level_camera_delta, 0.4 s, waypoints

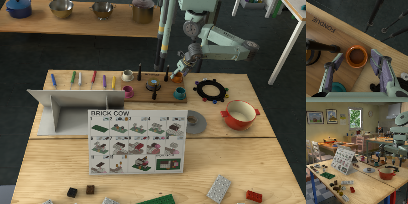R 253 1080 1309, -20 93 31, 84 0 54, 75. Base. Camera 1139, 7 71 70, 100 -9 0

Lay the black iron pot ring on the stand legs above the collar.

R510455494494508499500 B500500500
